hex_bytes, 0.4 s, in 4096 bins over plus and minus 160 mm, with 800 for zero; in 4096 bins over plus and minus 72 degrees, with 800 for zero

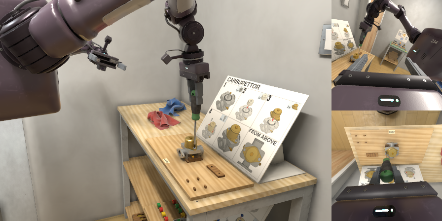R 99 194 803, 12 99 5, -41 0 91, 32. L -218 101 1009, 46 7 -89, -83 -33 -45, 110. Base. Camera 427, 0 28 96, 100 -1 0

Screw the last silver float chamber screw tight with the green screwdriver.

7FF7EC7F276D7FF392FFF801804805800800800000800800800
